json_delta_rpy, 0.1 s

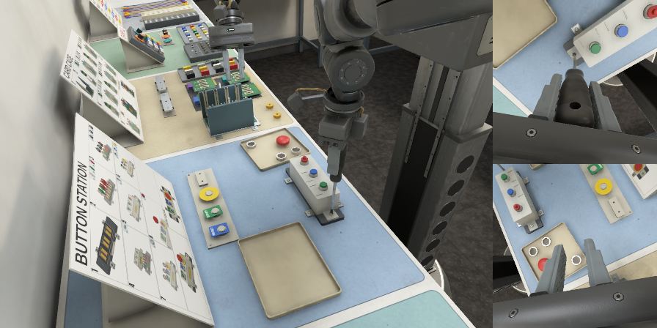R 432 -206 237, 19 52 -83, 94 -34 0, 24. L 361 141 167, 0 0 -100, -80 -61 0, 33. Base. Camera 717 589 617, -27 -73 -62, -91 40 -8

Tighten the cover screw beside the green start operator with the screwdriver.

{"left": {"position": {"x": 0.4, "y": -0.3, "z": -0.2}, "rotation": {"roll": 0.0, "pitch": 0.0, "yaw": 12.2}, "grip": 0.00}}
